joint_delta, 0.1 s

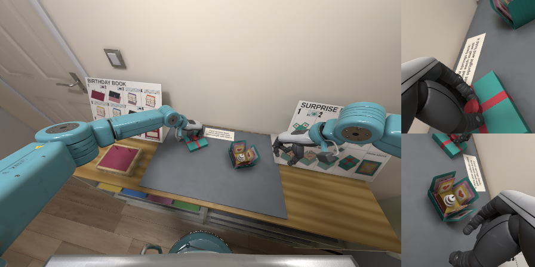R joints 73 78 -71 129 72 -66 23, 404 -293 175, -22 -12 -97, 84 49 -25, 19, tips 15 23 124, 15 70 125, 6 44 74. L joints 78 19 -91 67 79 -37 -9, 589 28 49, 0 0 -100, -55 84 0, 13, tips 15 -31 124, 22 -60 126, 4 -58 125. Torso joints 245. Base. Head 0 50. Camera 171 0 594, 64 0 -77, 0 -100 0

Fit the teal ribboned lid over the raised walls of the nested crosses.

R486518499503492538525501t500500500i500500500m500500500 L508505502513496492511487t501489497i499508497m500503499 B500500500
